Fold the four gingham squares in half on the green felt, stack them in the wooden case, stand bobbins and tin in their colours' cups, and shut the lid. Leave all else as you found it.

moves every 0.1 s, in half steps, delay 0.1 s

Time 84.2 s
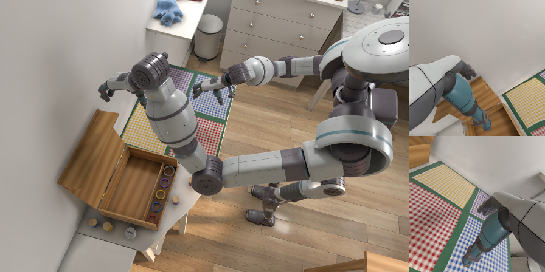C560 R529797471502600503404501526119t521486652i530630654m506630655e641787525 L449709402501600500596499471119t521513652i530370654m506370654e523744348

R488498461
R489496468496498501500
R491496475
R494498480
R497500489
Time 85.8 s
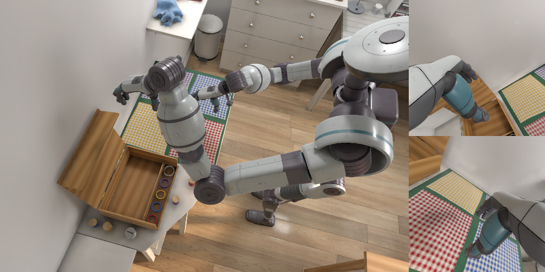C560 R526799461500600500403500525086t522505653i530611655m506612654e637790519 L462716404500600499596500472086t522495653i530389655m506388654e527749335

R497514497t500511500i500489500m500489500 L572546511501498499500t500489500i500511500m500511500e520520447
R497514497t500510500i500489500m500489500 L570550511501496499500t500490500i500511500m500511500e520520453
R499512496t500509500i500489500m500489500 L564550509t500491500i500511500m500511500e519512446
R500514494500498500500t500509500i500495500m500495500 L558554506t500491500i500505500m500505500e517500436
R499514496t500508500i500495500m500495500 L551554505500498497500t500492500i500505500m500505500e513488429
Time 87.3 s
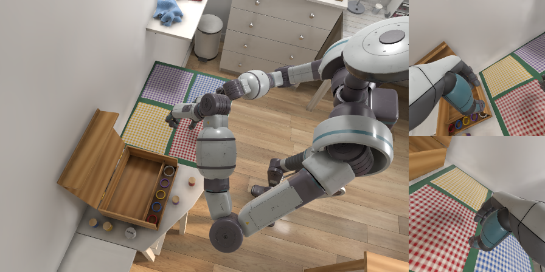C560 R525810458500600500403500524043t522526653i530590655m506590654e640793516 L501761409500600500597500476043t522474653i530410655m506410654e543755299

R499514496 L531580502
R500516494 L528584502
R499514496 L526586502e535530481
R499514496 L524588501e535528481
R499514496 L523590502e536528482
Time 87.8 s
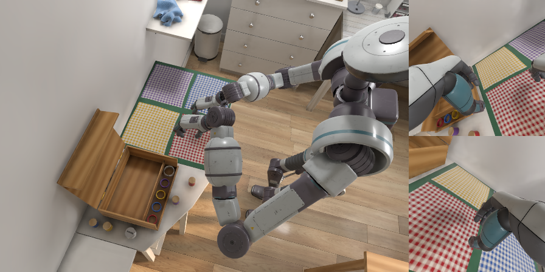C560 R525814457500600500403500524043t522526653i530590655m506590654e641794515 L508782410500600500597500476044t521474653i530410655m506409654e552764294

R500516497 L520592502e546542489
R500514497 L517594502e549544492
R499514496 L513594501
R499512496499500501500 L508588500
R497510497 L506578500
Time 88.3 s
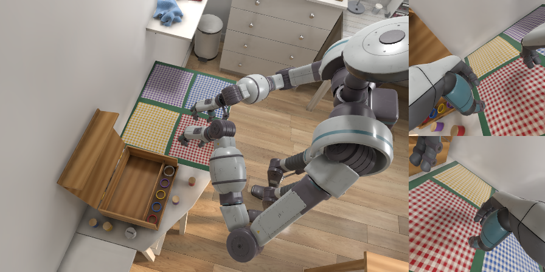C560 R524817455500600500403500524043t522526653i530590655m506590654e642794514 L512806410500600500597500476044t521474653i530410655m506409654e563773292

R499508499 L504564501
R499506499 L501546501
L500530500
R501502499 L500516500
hold
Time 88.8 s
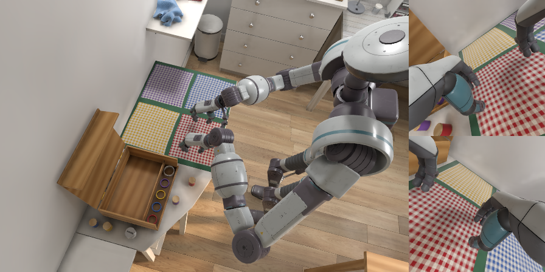C560 R524819455500600500403500524043t522526653i530590655m506590654e642795514 L513819410500600500597500476044t521474653i530410655m506409654e567776292

hold
hold
R500506500 L500504500
R500510500 L499508499
R500516500 L499514499e500498497
R499518501 L499518501e500500497
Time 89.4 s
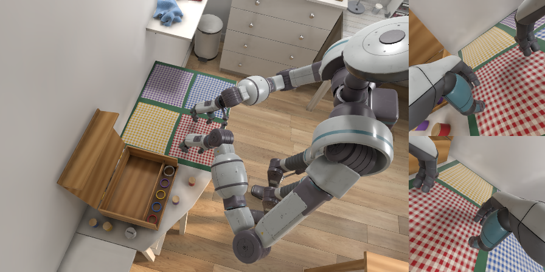C560 R524820455500600500403500524043t522526653i530590655m506590654e643795513 L513820410500600500597500476044t521474653i530410655m506409654e568776292

R500522500501502499500 L499520501
R500522500 L499520501501500499500
R499516499 L497516500
R500512500 L499512499
R500508500 L500506500
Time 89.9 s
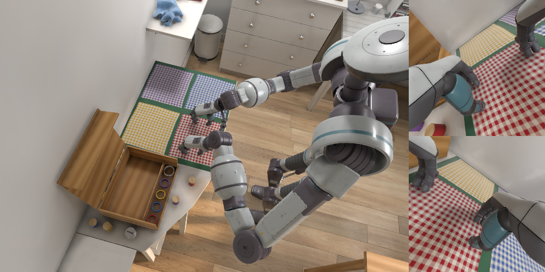C560 R524825455500600500403500524043t522526653i530590655m506590654e644796512 L513825411500600500597500476044t521474653i530410655m506409654e568777292

hold
hold
hold
L500502500
R500502500 L500504500
R500506500 L500506500
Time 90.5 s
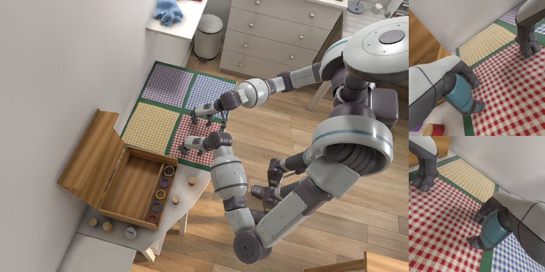C560 R524826455500600500403500524043t522526653i530590655m506590654e644796512 L513826411500600500597500476044t521474653i530410655m506409654e569777292

R500506500 L500506500
R500506500 L500506500
R500506500 L500506500
R500506500 L500506500
R500506500 L500506500
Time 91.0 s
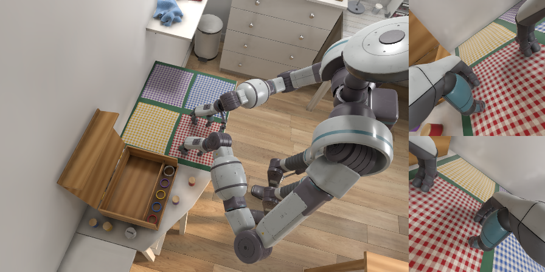C560 R524827455500600500403500525043t522526653i530590655m506590654e645796512 L513827410500600500597500476044t521474653i530410655m506409654e569778292

L500506500
Ri500501500 L500506500
L500508500
Rt500499500
L500506500
R500506500
Ri501501500 Li500501500
Lm500501500
Rt499499500
Rt500503500i500496500m500497500 Lt500497500i500504500m500503500
Rt500505500i500495500m500495500 Lt500495500i500505500m500505500
Li500506500
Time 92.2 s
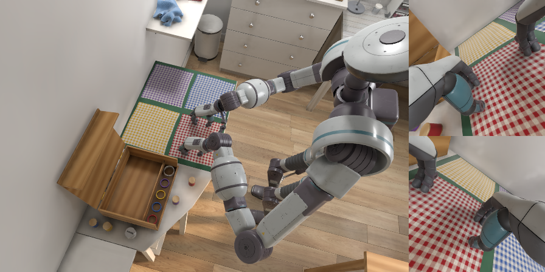C560 R524827455500600500403500525043t522526653i530590655m506589654e645796512 L513828410500600500597500476042t521473653i530410655m506411654e569778292

R500504500t500505500i500494500m500495500 L500504500t500495500i500506500m500505500
Rt500505500i500494500m500495500 Lt500495500i500506500m500504500
Rt500505500i500494500m500495500 Lt500495500i500507500m500504501
R501506499t500505500i500493500m500495500 L500506500t500496500i500507499m500504500
Rt500505500i500497499m500495500 Lt500495500i500508499m500505500
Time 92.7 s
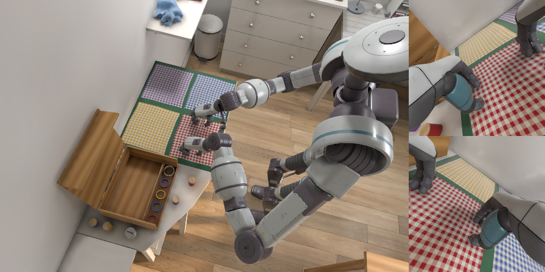C560 R524827455500600500403500525030t522533653i530585655m506581654e645796512 L512827411500600501597500476029t521467653i530416655m506418655e569778292

Rt500504500m500495500 Lt500495500i500508500m500506500
Rt500505500m500495500 Lt500495500i500505500m500505500
Rt500504500m500495500 Lt500495500i500506500m500505500
Rt500505500i500501500m500495500 Lt500495500i500508500m500506500
Rt500506500m500495500 L500506500t500494500m500505500
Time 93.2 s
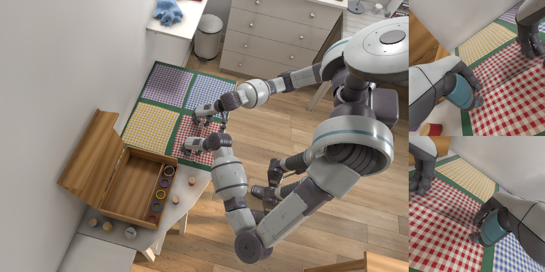C560 R524827455500600500403500525020t521538654i530582654m506573655e645796512 L513827411500600501597500476017t521462654i530424656m506426655e569778292

R499504501t500507499m500495500 Lt500493500i500502499m500506500
R499506501500500500500t500502499m500495500 Lt500493499m500506499
Rt500501499m500495500 Lt500493500m500506500
R499504501m500495500 Lt500494499m500505500
Rm500495500 L499504499t500494499m500505500
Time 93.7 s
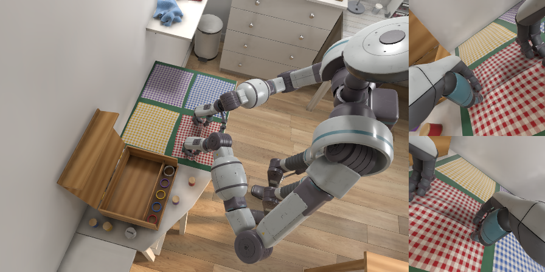C560 R524827455501600500403501524014t521540653i530583654m506566655e645796512 L513827411500600501597500476003t521455654i530426655m506435655e569778292

R499504501t500505499i500498500m500499499 Lt500493499m500504500
R499506501t501516495i499491498m500496497
R500506500t503525492i499484496m500493496 L500506500t500495500
Rt503525490i499484495m500493496 Lt500497499i500502499
Rt502517493m501493497 Lt501488496i500508498m500505498
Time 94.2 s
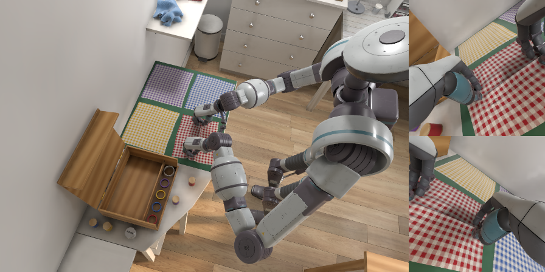C560 R524827455500600500403500524000t523554649i529573652m506562653e645796512 L513827411500600500597500476000t521450654i530426655m506439655e569778292

R500504500t501515494i500491497m501493497 Lt502478491i500515495m501508496
R500504500t501515494 Lt503471487i499518493m501510494
R500506500t501516494i500490497m501492497
Rt501516493 Lt503478490
Ri500489496 L499502499i500515494m501505497
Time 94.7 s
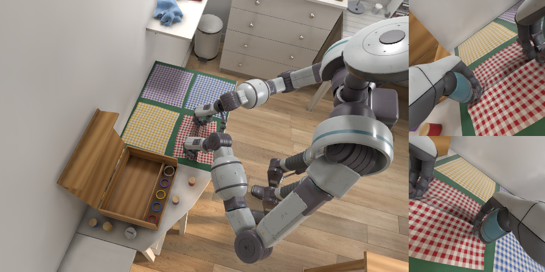C560 R524828455500600500403500524000t524555650i530573653m506561653e645796512 L513828411500600500597500476000t521442651i529431654m506443652e570778292

Rt501517493m500491496
L497506500
hold
Ri499488496
R500504500
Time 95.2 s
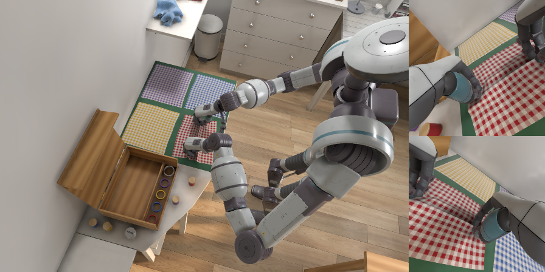C560 R524828455500600500403500524000t524555650i530573653m505559653e645796512 L513828410500600500597500476000t522442651i530431654m506443652e570778292

R500506500t501517492
Rt501518492
hold
L499504501
hold
hold
L499506501
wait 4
L499504501
hold
L499506501
hold
hold
Ri500487495
hold
hold
R500502500 L499502501
R499498501 L497498500
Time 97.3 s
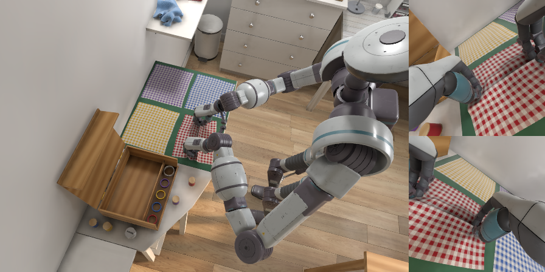C560 R524827455500600500403500524000t524555650i530573653m505559653e645796512 L513828410500600500597500476000t522442651i530431654m506443652e570778292

R499492501 L496490501
R496484501 L496484501
R496478501 L497478503t503479490
R496476501 L497476500
R496476501 L497474500
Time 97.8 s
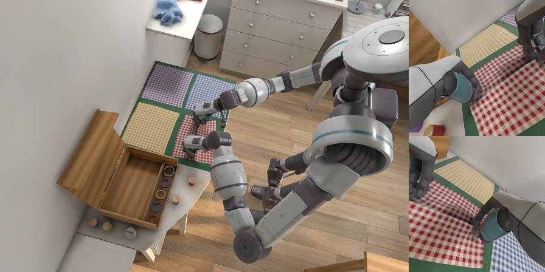C560 R523823455500600500403500524000t524556650i530573653m505559653e643796512 L512824411500600500597500476000t522442651i530430654m506443652e568777292

R496476501 L496474501t503481491i499515494m500501498
R496476501 L496474501
R496474501 L496474501t503479490
R496476501 L497478500499498501500t502486493i500512495m500500499
R497482500 L497480500t501493497i500507498m500498501
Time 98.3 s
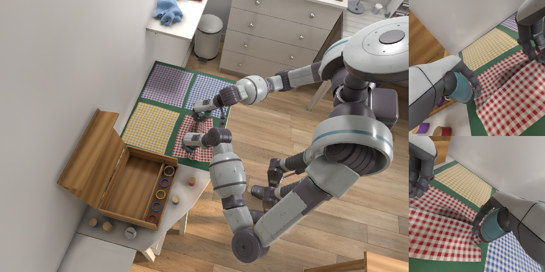C560 R522817456500600500403500524000t524556650i530573653m505559653e640795512 L511817411500600500597500476000t521441651i530430654m506442652e566776293

R497488500 L499486501t500501500i500502500m499496502
R497492500 L499490501t499506501i500499500m499495502
R500496500 Li500499500m499495502
hold
hold
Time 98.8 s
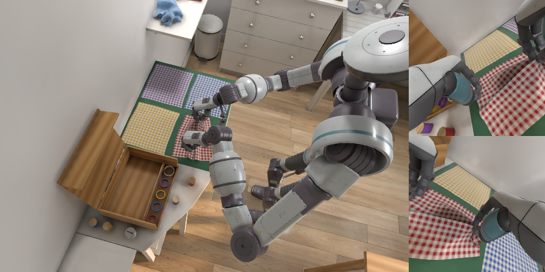C560 R522815456500600500403500524000t524556650i530573653m505559653e639795512 L511815411500600500597500477000t521446651i531428655m505437654e565776294

Lt500497499i500503499m500501500
Lt501486495i499510497m500504498
Lt502477490i499516494m501508496
Lt502482492i499513495m501506497
Lt501487494i499509496m500503498
Lt500504499i500498499m500492501
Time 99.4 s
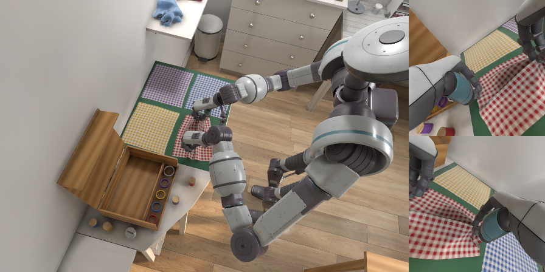C560 R522815456500600500403500524000t524556650i530573653m505559653e639795512 L511815411500600500597500477000t521442650i531431654m505438653e565776294

L501500499t499523502i501486501m499478502
L504500499t499531503i501478502m499477502
L504502499t499530503i500480502m501485500
L507504498500498500500t500517501m501489500e499498499
L507504498t501507500i499497500m502493500
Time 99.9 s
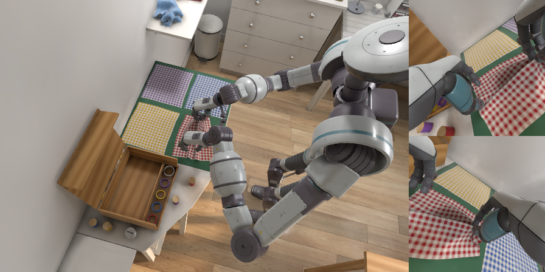C560 R522815456500600500403500524000t524556650i530573653m505559653e639795512 L512815411500600500597500477042t520474653i531409655m505415655e566776293

L507504498501496499500t501501500
L506506497i499501499
L507508498
L506510500499498499500
L506514500
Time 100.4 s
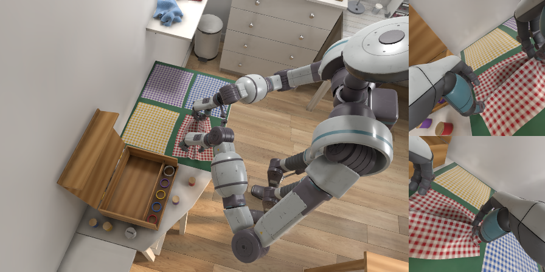C560 R522815456500600500403500524000t524556650i530573653m505559653e639795512 L513817410501600500598500479045t521475653i530409655m506409655e567777293

L504520499t501499500i500501500
L504528499
R500500500 L503532500
L503532500
L501526501
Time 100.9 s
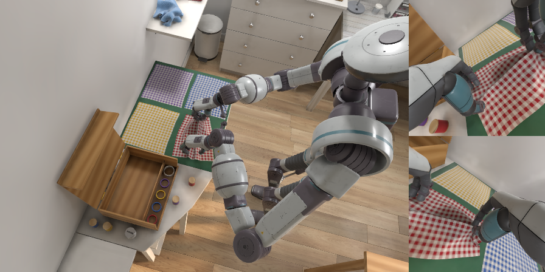C560 R522815456500600500403500524000t524556650i530573653m505559653e639795512 L514823410501600500598499480044t521475653i530410654m506409655e569779293

L503518500
L501512501
hold
hold
hold
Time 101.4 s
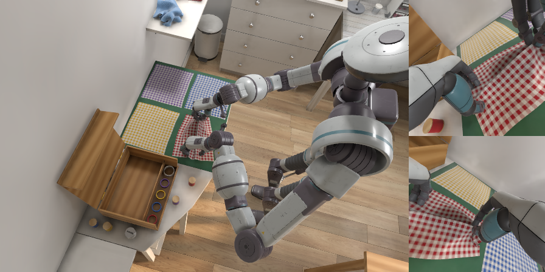C560 R522815456500600500403500524000t524556650i530573653m505559653e639795512 L514826410501600500598499480044t521475653i530410654m506409655e570779293

hold
L500502500
L500506500
L500508500
L500506500
L500506500
L500506500
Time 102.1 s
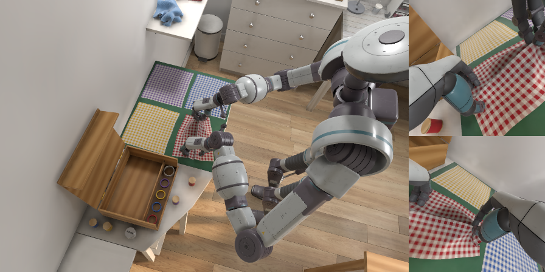C560 R522815456500600500403500524000t524556650i530573653m505559653e639795512 L514827410501600500598499480044t521475653i530410654m506410655e571780293

L501506499
L501508499
L501508499500500500500
hold
hold
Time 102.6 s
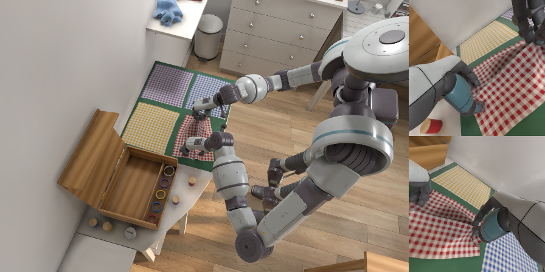C560 R522815456500600500403500524000t524556650i530573653m505559653e639795512 L514828410500600500598500479044t521475653i530410655m506410654e571780293

Lt500498500i500502500m500503500
L501506499t500496500i500505500m500505500
hold
Lt500496500i500505500m500505500
L503506500t500497500i500506500m500505500
Lt500497500m500505500
Lt500497500i500502499m500505500
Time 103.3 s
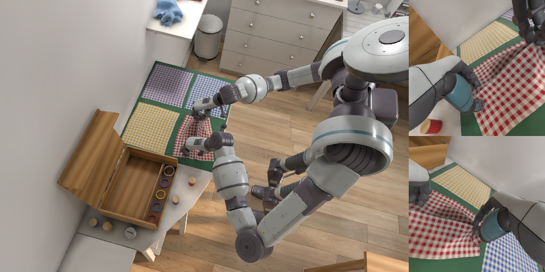C560 R522815456500600500403500524000t524556650i530573653m505559653e639795512 L514828411500600500598500480035t521470653i530413655m506416654e571780293

Lt500497500i500501499m500505500
Lt500497500m500505500
Lt500497500m500505500
Lt500496500i500499500m500505500
Lt500496500m500505500
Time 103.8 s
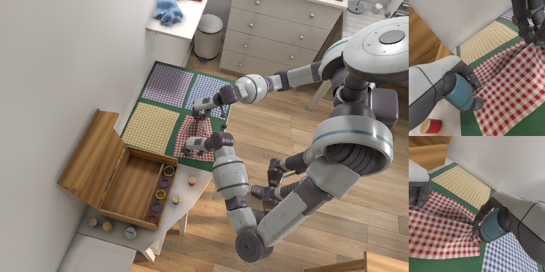C560 R522815456500600500403500524000t524556650i530573653m505559653e639795512 L514828411500600500598500479028t521467653i530414654m506423655e571780293

Lt500496500m500505500
L501506499t500496500m500506500
Lt500495500m500506500
Lt500495500m500506500
Lt500495500m500506500
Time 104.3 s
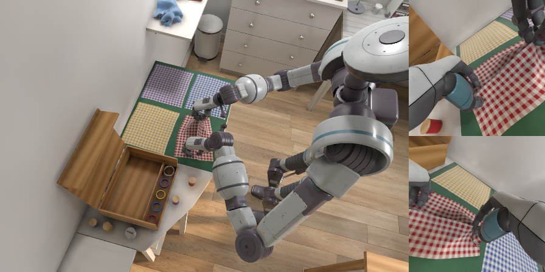C560 R522815456500600500403500524000t524556650i530573653m505559653e639795512 L514827411500600500598500479020t522462653i530414654m506429655e571780293

Lt500495499m500506499
Lt500494499m500501499
Lt500495500
hold
Lt500496500
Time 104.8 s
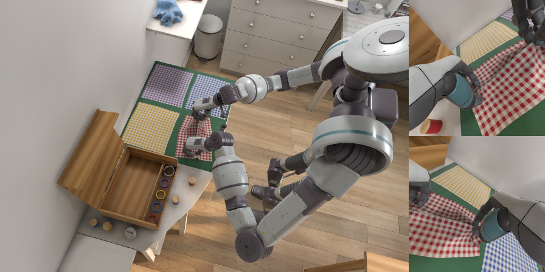C560 R522815456500600500403500524000t524556650i530573653m505559653e639795512 L514828411500600500598500479014t522457653i530413654m505432654e571780293

Lt500495499
L499506499t500494499
hold
hold
Lt500495499
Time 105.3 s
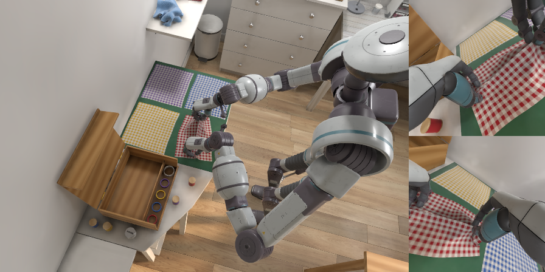C560 R522815456500600500403500524000t524556650i530573653m505559653e639795512 L515828410501600500598499479010t522454653i530413654m505432654e571780293

Lt500495500
hold
Lt500495499
Lt500493499
L499506499t500489496i500504499m500502499
Lt502479493i500511498m501506498
